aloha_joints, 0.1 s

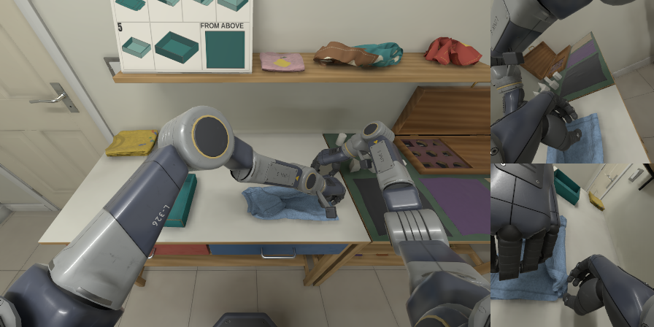R joints 33 62 -37 37 -114 89 98, 607 -308 867, -2 -6 -100, 31 95 -6, 21, tips 15 29 124, 21 65 125, 4 65 125, -13 65 122, -28 67 109. L joints -29 97 -145 55 -17 7 149, 473 -286 880, 7 -16 -98, -34 92 -18, 19, tips 15 -30 124, 21 -64 125, 4 -64 125, -13 -64 122, -28 -66 109. Torso joints 583. Base. Head 0 46. Camera 115 -2 1446, 69 0 -72, 0 -100 0
[-0.510, 1.690, -2.534, 0.954, -0.302, 0.120, 2.599, 0.20, 0.015, -0.030, 0.124, 0.021, -0.064, 0.125, 0.004, -0.064, 0.125, -0.013, -0.064, 0.122, -0.028, -0.066, 0.109, 0.570, 1.085, -0.645, 0.651, -1.998, 1.546, 1.702, 0.22, 0.015, 0.029, 0.124, 0.021, 0.065, 0.125, 0.004, 0.065, 0.125, -0.013, 0.065, 0.122, -0.028, 0.067, 0.109, 0.583, 0.000, 0.000, 0.000, -0.001, 0.799]

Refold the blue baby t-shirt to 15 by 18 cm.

[-0.501, 1.760, -2.591, 1.058, -0.303, 0.063, 2.692, 0.23, 0.015, -0.028, 0.124, 0.021, -0.066, 0.125, 0.004, -0.066, 0.125, -0.013, -0.066, 0.122, -0.028, -0.068, 0.109, 0.608, 1.061, -0.641, 0.723, -2.000, 1.557, 1.749, 0.22, 0.015, 0.029, 0.124, 0.021, 0.065, 0.125, 0.004, 0.065, 0.125, -0.013, 0.065, 0.122, -0.028, 0.068, 0.109, 0.583, 0.000, 0.000, 0.000, -0.001, 0.797]
